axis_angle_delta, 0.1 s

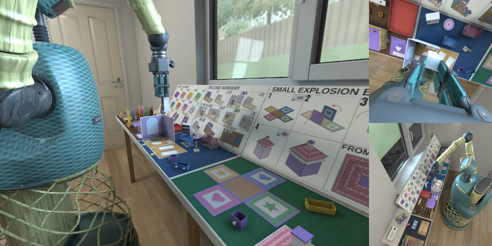R 455 120 249, -2 4 -100, 49 -87 -5, 27. Camera 567 -686 304, -2 97 -24, 100 1 -5

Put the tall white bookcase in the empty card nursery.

position: -3.4 2.1 -0.9; rotation: 0.32 0.78 -0.55 0.8; gripper: 2.3
